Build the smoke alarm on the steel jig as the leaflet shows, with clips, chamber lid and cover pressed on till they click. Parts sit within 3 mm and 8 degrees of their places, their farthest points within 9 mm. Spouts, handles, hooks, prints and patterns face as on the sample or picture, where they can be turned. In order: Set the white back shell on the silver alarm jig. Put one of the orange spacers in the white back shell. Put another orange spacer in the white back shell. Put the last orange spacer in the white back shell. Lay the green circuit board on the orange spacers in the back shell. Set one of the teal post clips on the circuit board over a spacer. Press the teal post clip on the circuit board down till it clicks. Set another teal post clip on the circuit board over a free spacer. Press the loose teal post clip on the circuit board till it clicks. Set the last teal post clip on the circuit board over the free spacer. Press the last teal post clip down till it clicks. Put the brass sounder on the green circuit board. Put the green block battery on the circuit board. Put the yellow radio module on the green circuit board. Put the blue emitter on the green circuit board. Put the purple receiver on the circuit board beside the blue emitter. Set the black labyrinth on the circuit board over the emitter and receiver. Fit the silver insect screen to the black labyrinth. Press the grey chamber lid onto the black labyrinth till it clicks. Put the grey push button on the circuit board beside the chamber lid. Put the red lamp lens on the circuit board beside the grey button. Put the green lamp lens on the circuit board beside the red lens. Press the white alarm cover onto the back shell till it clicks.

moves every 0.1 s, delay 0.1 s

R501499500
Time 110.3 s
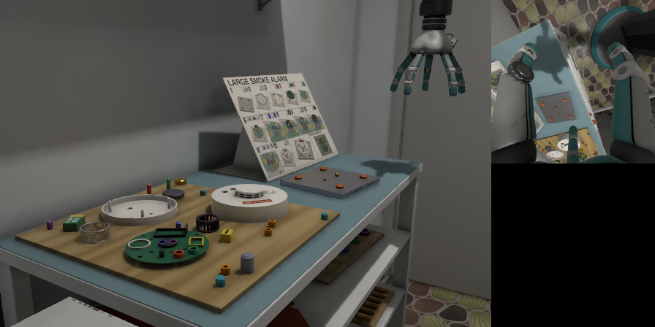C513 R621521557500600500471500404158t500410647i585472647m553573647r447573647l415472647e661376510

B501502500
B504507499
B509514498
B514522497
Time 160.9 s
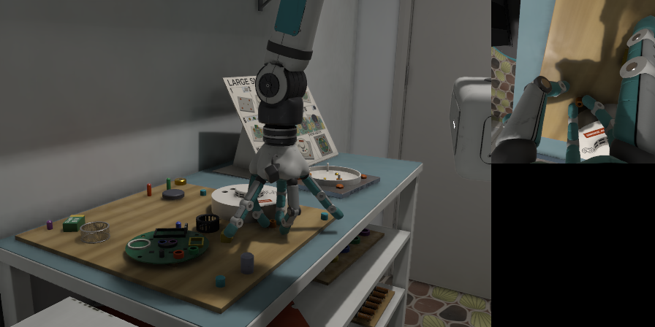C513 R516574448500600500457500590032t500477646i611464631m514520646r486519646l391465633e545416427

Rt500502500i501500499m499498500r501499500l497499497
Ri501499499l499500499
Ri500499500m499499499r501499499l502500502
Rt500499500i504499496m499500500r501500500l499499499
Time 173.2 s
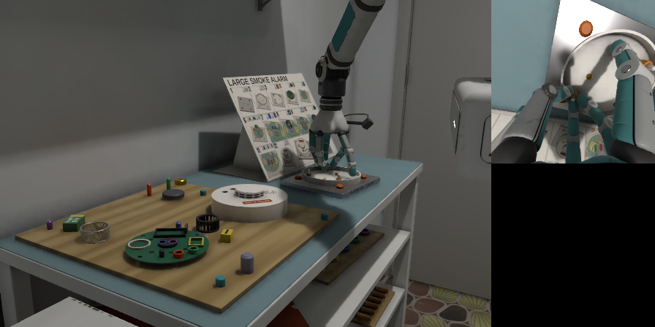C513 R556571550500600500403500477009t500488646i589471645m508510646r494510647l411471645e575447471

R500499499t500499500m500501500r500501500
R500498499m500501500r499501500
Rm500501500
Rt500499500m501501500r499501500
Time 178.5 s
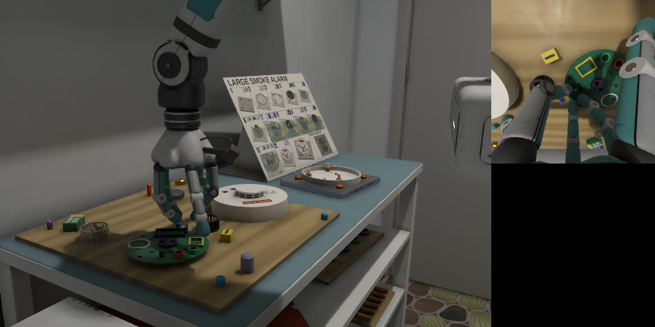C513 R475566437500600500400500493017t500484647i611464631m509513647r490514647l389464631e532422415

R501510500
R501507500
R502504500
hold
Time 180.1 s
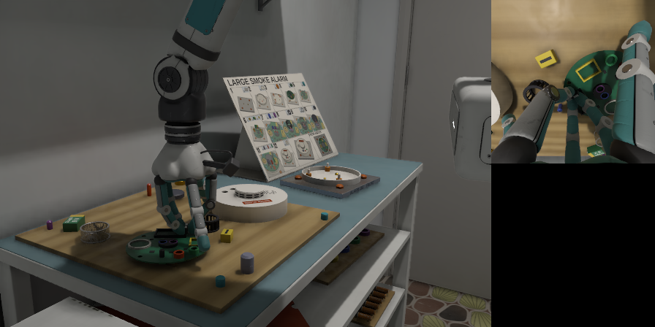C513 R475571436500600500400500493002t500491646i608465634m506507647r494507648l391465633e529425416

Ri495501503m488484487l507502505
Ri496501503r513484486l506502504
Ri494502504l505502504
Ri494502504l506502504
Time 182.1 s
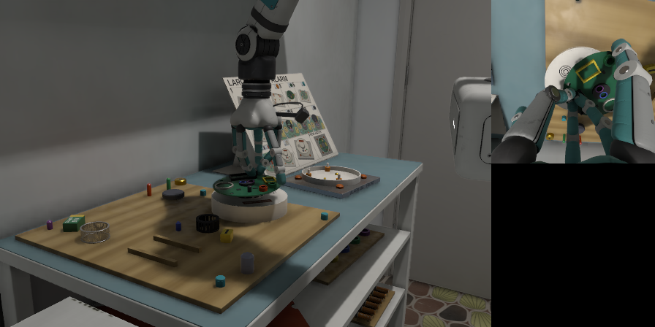C513 R507557483499600497403499476001t500493645i590471645m505507646r494507647l408470644e552417437

R533500546499487500500
R534500545499487500500
R534499545500487500500
R533499545500487501500
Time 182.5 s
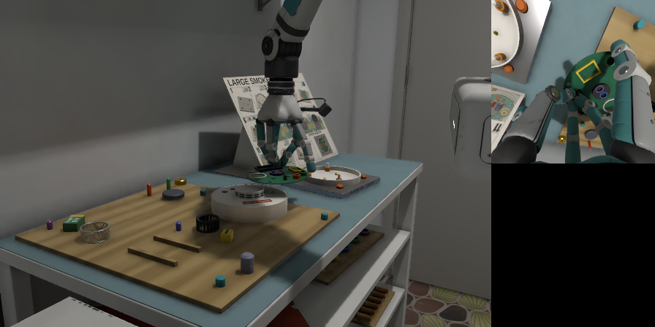C513 R521558503500600495409498458001t500493645i589471645m505507646r494507647l409470645e559421447

R533499545499487501500
R533499545499488501500
R533500545499488500500
R533501545499487500500t499526479m483476476r516480481
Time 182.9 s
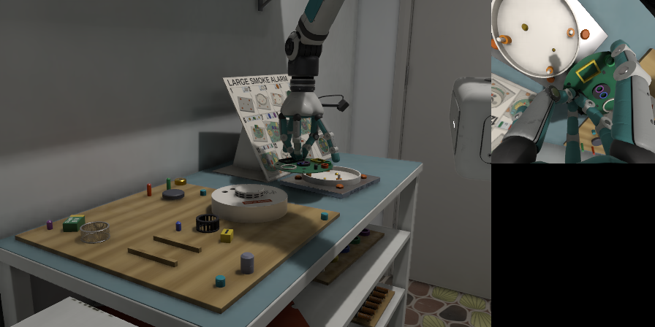C513 R535558523499600493419495442001t500493645i589471645m505507646r494507647l409470645e566428457

R531503543499487501500
R527507536500489501500
R521510528500492501500t499527479
R512510517500495500500t499527479
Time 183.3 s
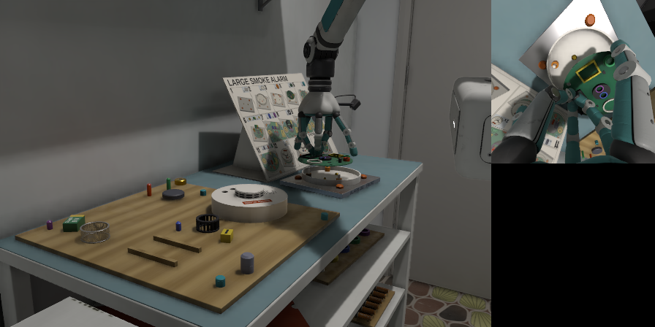C513 R549560542500600491431493428001t500493645i589471645m505507646r494507647l409470645e572440467

R506508507t499527479r516480482
R502504501t499526479m483475476
Rt499526479
Rt499527479
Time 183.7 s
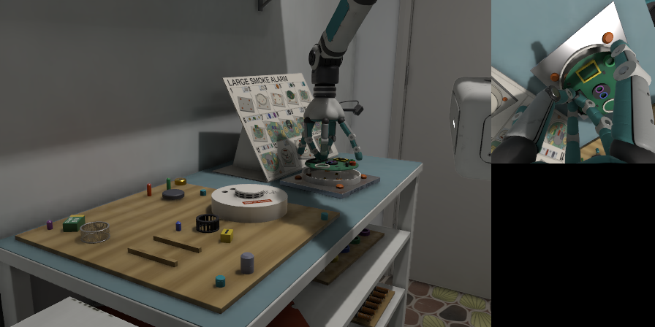C513 R552564547500600490435493425001t500493645i589471645m505507646r494507647l409470645e573446470

Rt498525481i499500500m484477478r515482484
Rt498519487i498500500m486480483r512487489l501501500
Rt498519487i499500500m487481483
R500499498t498519487
R500498497t498519487i501500500l501500500
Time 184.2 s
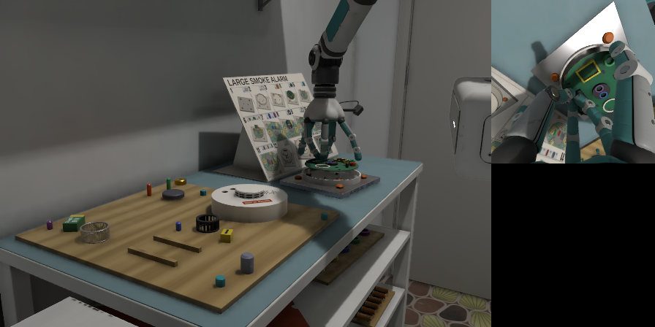C513 R552564547500600491434493425001t500492646i588471645m505507646r494507647l411471645e573446470

R500498497t498519486
Rt498519486
Rt498520486
Rt498519487m486480483
Rt498519487
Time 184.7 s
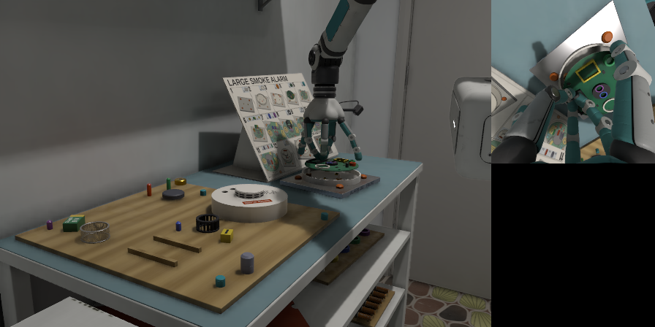C513 R552564547500600491434493425001t500492646i589471645m505507646r494507647l412471645e573445470

Rt498519487r511487490
Rt498519486m486480482
Rt498519487
Rt498519487
Rt498519487
Rt498519487
R500499499500499501500t498519487r512488490
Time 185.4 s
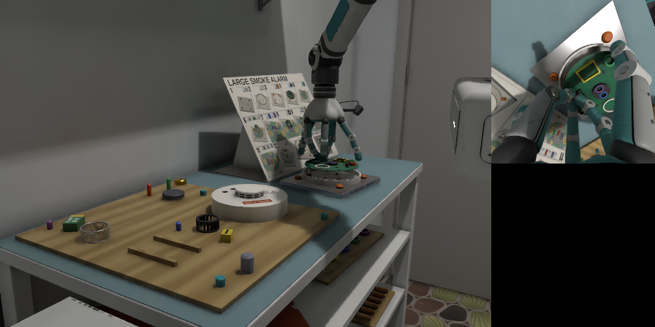C513 R552564547500600491434493425002t500492646i589471645m505507646r494507647l412471645e573445470

R500499500t498519487
R501500501501499501500t498519487
R501502500t498519487
R501503499t498519487
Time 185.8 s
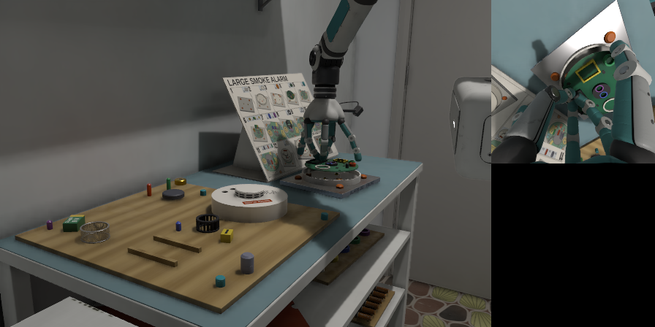C513 R552564547499600491436493424002t500492646i589471645m505507646r494507647l412471645e574445470

R501504498t498519487
R500504499t497519487m485480481
R500505499t497519487r511488490
R500505499t497519487
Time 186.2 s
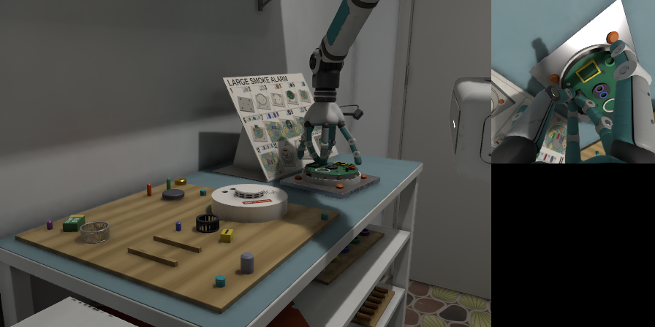C513 R552567547499600491436493424002t500492646i589471645m505507646r494507647l412471645e573447470

R501504499t497519487
R501502499t497519487m485479481
Rt497519487
Rt497519487
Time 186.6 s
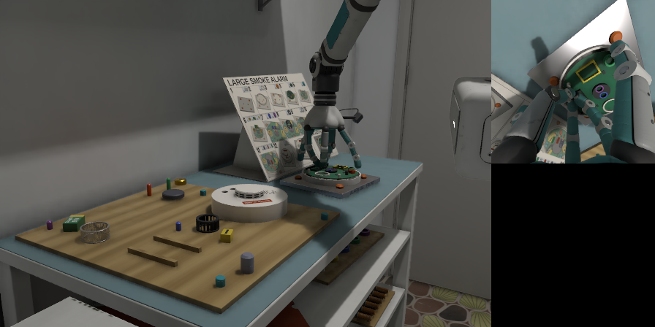C513 R552569547499600491436493424002t500492646i589471645m505507646r494507647l412471645e573448471

Rt497519487
Rt497519487
Rt498511493m491488490r507493495
Rt500501499m499499499r501499499
Rt500499500m500501500r500501500
Rr500501500
Rt500500499m500500499r500500499
Rt500499499m500500499r499501499
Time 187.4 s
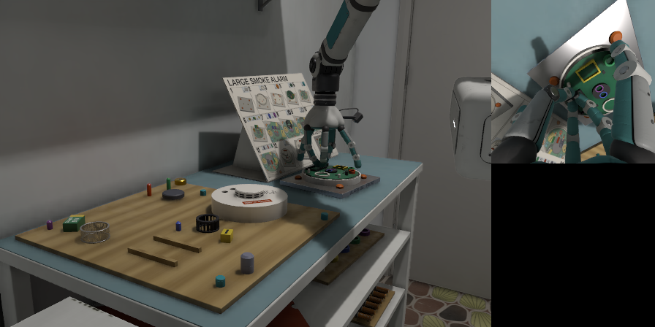C513 R552568547499600491436493424005t500490646i589471645m506509647r493509648l412471645e573448471

Rt500497499m501501499r498502499
Rt500497500
Rt500497501
Rt500497501r498502501
R500496499t500496501
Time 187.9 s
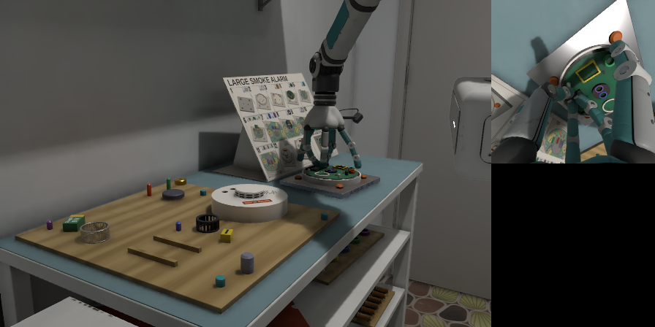C513 R552569547499600491436493424008t500489644i589471645m507510646r492510646l412471645e573448471

R501491499
R499485494t500493502i508497496m502503501r496505501l492497496
R495480484i513496492m504505501r497505500l487496493
R489479472i516495490l487496492
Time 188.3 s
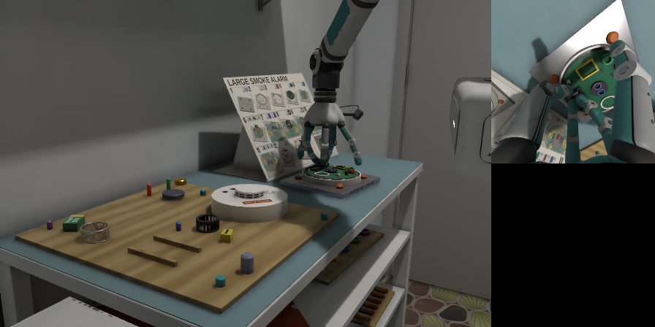C513 R552566546499600491436493424013t500485646i590471645m507511646r490512647l410471645e573446470

R484485459501500500500i513496491l487496491
R481492451i510497493r500501500l488497491
R481496449i508497494m501501500l490497492
R481498449500500500500i506498495l494498495
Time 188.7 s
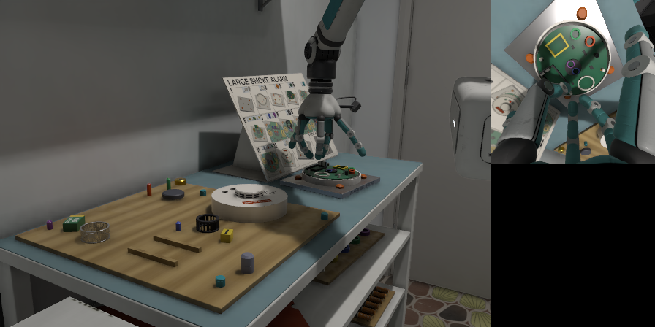C513 R545559531499600493436494424022t500481647i606466635m511515647r488516647l394466635e571431461

R481499449l496499497
R481499449501500500500l498499498
R481498449i503499497
R480498449
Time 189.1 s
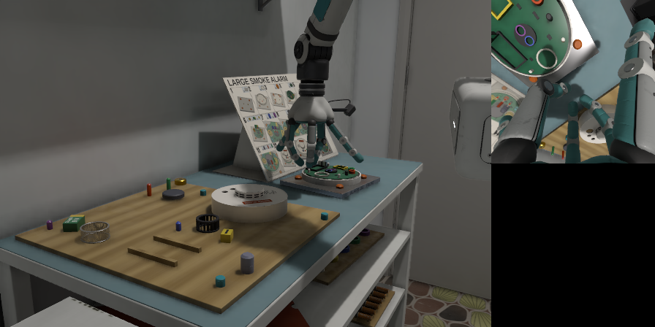C513 R537559509499600494435495424023t500481647i610464632m511516647r488516647l387464629e566421451

R480499450500500500500
R481499450
R481499450
R481499450501501500500
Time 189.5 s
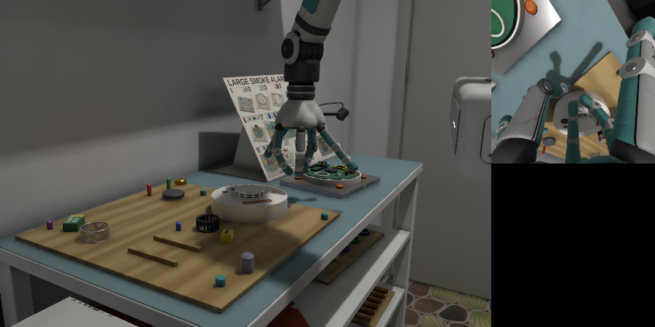C513 R528559487500600495435496424023t500481647i612464630m511516647r488516647l388463629e562414440

R481499450
R481499449
R481499450
R481499450500500500500
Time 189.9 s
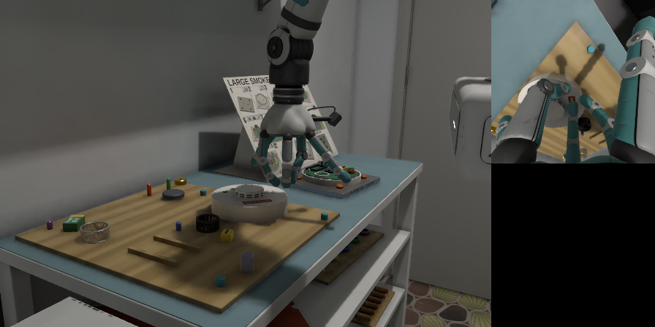C513 R520559466500600496435497424023t500481647i612464630m511516647r488516647l388463629e557410429

R481499450
R481499450500500501500
R481499451500500501500
R481499450
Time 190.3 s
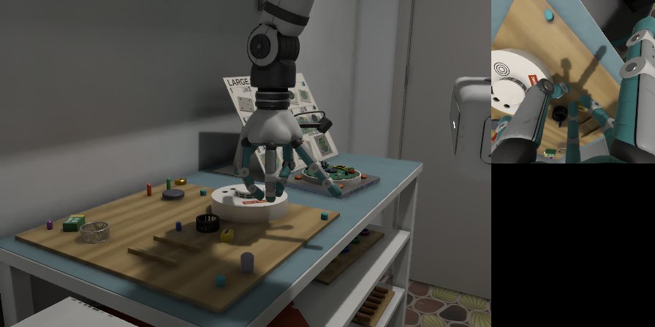C513 R511559444500600497435498424023t500481647i612464630m511516647r488516647l388463629e552407419

R481499450500500500500
R481500451501500500500
R481500451
R481502451
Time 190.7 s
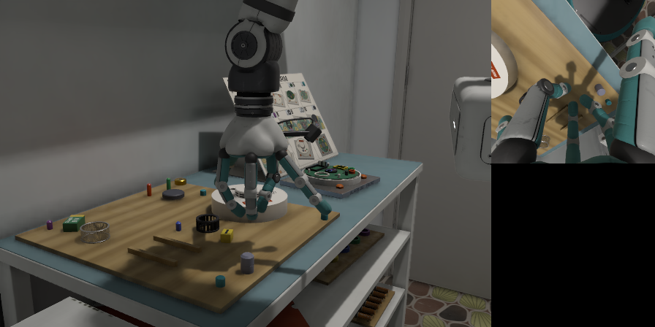C513 R503559422500600499435499424023t500481647i612464630m511516647r488516647l388463629e548406407

R481505453
R484509459500500500500
R488514468
R492516479
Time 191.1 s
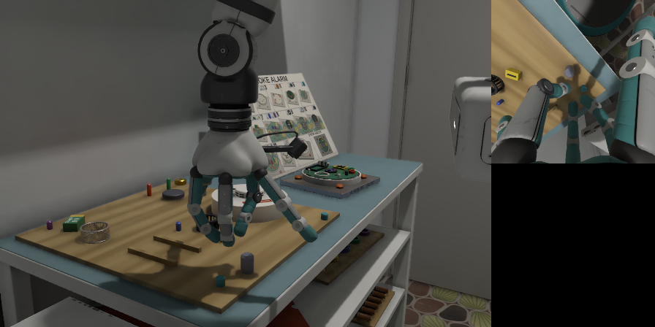C513 R495561402500600500435500424023t500481647i612464630m511516647r488516647l388463629e542409397

R496513490
R500508497
hold
R501500500
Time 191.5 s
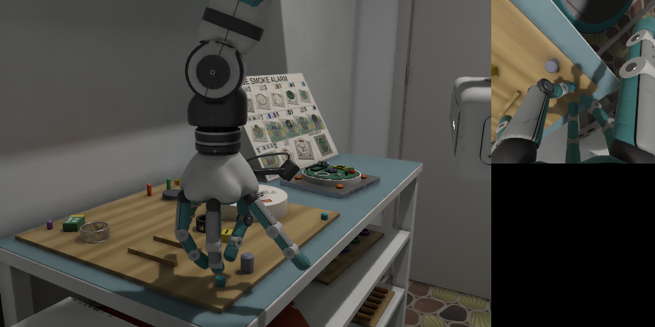C513 R492567396501600500434500424023t500481647i612464630m511516647r488516647l388463629e537413394

hold
hold
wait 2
R502500502
R502500503
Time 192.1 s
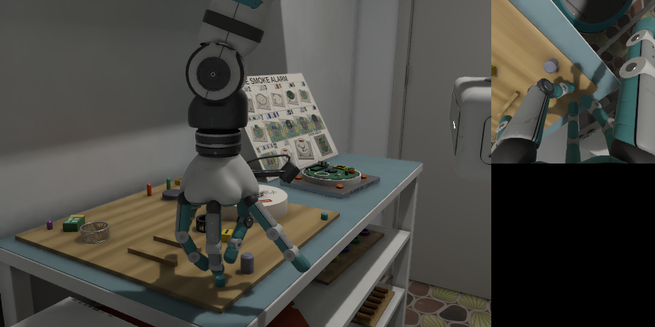C513 R492568396500600500435500424023t500481647i612464630m511516647r488516647l388463629e536413394

hold
hold
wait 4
R501502501
R501506501
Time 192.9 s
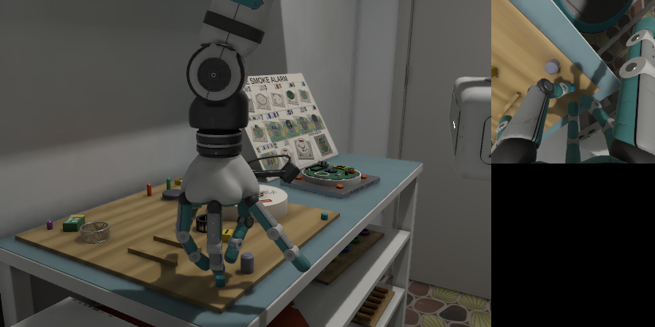C513 R492568396500600500435500424023t500481647i612464630m511516647r488516647l388463629e536413394

R501510501
R501512500
R501510500
R501507500
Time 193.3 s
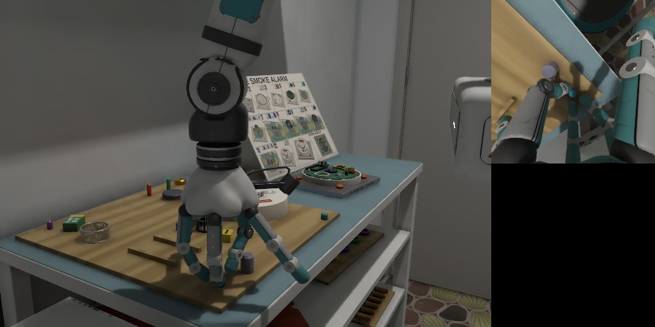C513 R492573397500600500435500424023t500481647i612464630m511516647r488516647l388463629e533416395

R501503501
hold
hold
Rt500502500i501500499m499499500r502498500
Rt500505500m497496500r504495500
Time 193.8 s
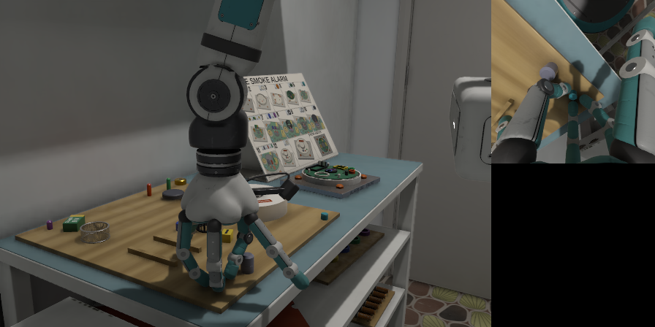C513 R492574397500600500435500424023t500481647i612464630m511516647r488516647l388463629e532417395

Rt500505500
Rt500505500m497496500r504495500
Rt500505500m497496500r504495500
Rt500505500m497496500r504495499
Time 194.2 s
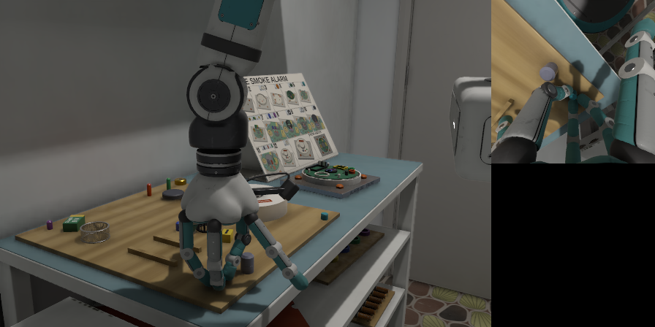C513 R492574397500600500435500424013t500486647i611464631m509512647r492512648l388463629e532417395

Rt500502499m499499499r502497498
Rt500505496i501499498m497497497r503495496l501500501
Rt500508494i499500501m496494495r505493494l503501503
Rt500510494i495501504m495493495r505492495l505502505
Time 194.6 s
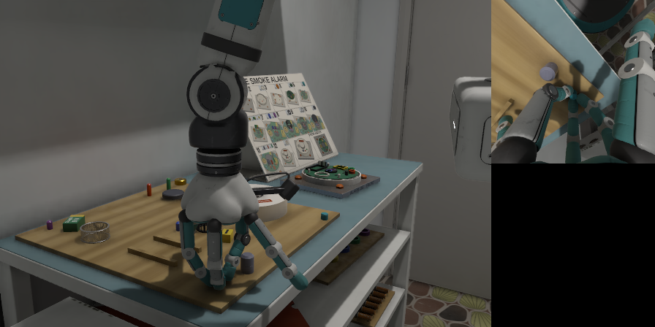C513 R492574397500600500435500424010t500487647i610464632m508511647r493510647l388463629e532417395

R501498500i494502505l506502505
R501494500i494502505l506502505
R502487502i494502505l506502505
R505477508l506502505
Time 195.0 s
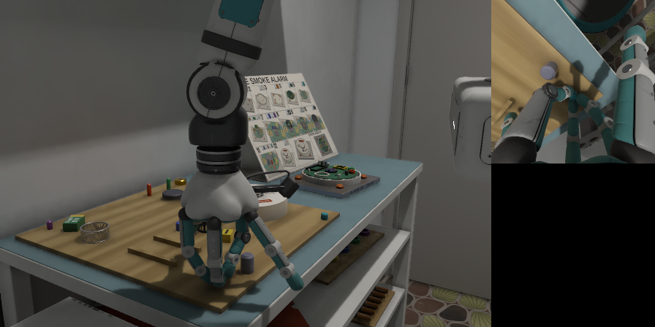C513 R492573397500600500435500424009t500488646i604466637m508510646r493510647l394466635e532417395

R510471516l506502504
R517474529l506502504
R523481541l506502504
R525489547m495494496l507502504
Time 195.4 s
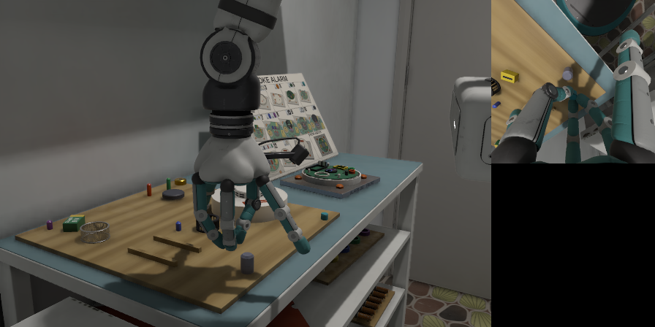C513 R497562406500600499435500424009t500488646i600467640m508510646r493510647l401468640e542409398

R526495547
R527499547
R527500548501500500500l504501502
R527499548
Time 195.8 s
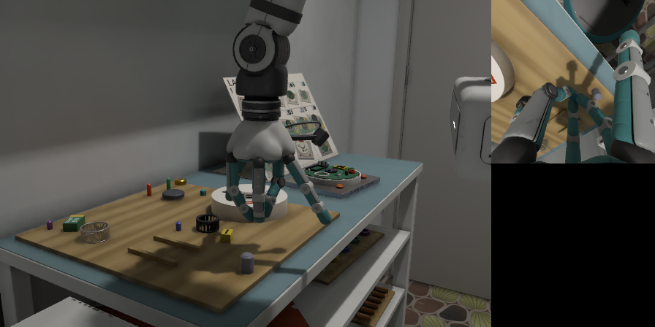C513 R508560426500600499435499424009t500488646i600467640m508510646r493510647l407470643e549406408

R527499548r505492495l504501502
R526500548
R526501548
R526500548
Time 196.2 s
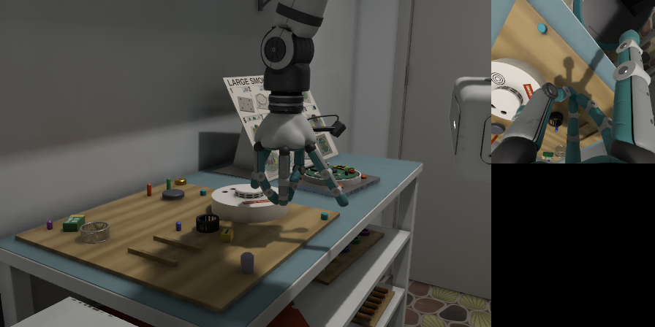C513 R519560447500600499435499424009t500488646i600467640m508510646r493510647l411471645e555406419

R526499548
R527500548
R527500548
R526500548
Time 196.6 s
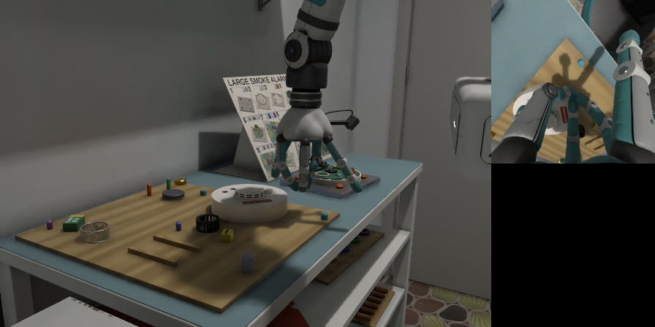C513 R530560468500600499435499424009t500488646i600467640m508510646r493510647l411471645e560408429

R526499548
R526499547
R526500547
R526500547
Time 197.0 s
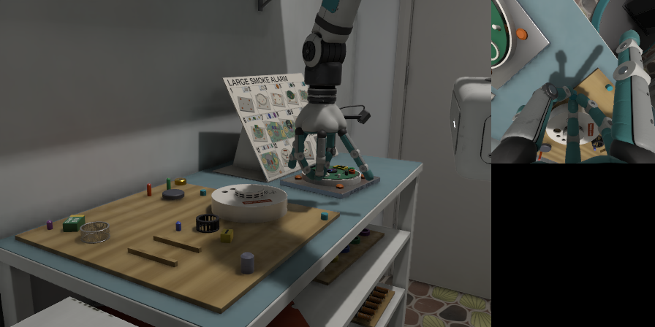C513 R541560488500600499435499424009t500488646i600467640m508510646r493510647l411471645e567411439

R526500547
R526501546
R525502544
R521504537
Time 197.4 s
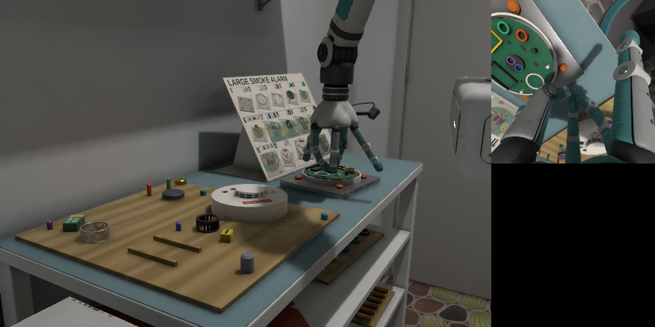C513 R552561509500600499435499424009t500488646i600467640m508510646r493510647l411471645e572417449

R516507528
R510508517
R506507508
R503503503
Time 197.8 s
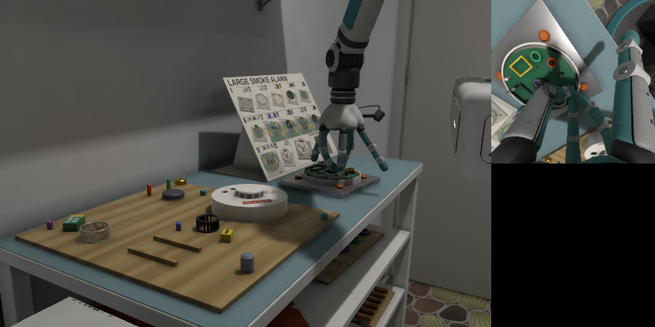C513 R558564520500600499435499424009t500488646i600467640m508510646r493510647l411471645e575424456

hold
hold
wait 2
R500499498
R499499497
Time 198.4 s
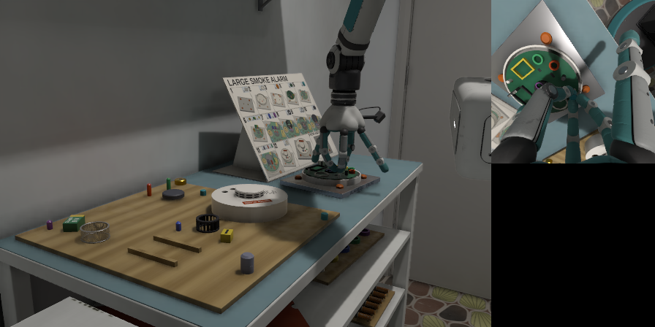C513 R558565521500600500435500424009t500488646i600467640m508510646r493510647l411471645e576424457

hold
hold
hold
Rm496494497r506492495
